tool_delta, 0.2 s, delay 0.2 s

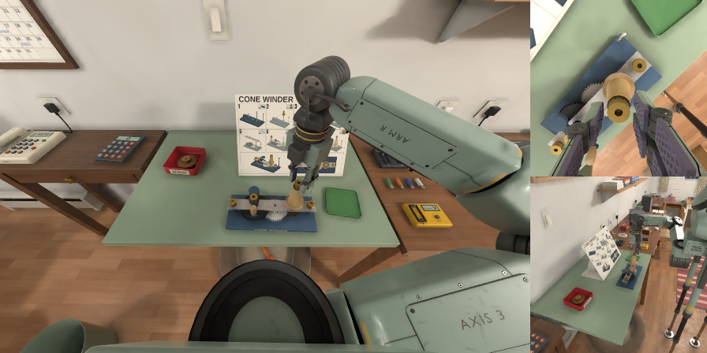R 92 363 301, 0 100 0, 66 0 -75, 33. Base. Head 1 49. Camera 543, 0 75 66, 100 0 0

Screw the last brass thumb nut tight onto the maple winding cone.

R500500500500500390500 E500500
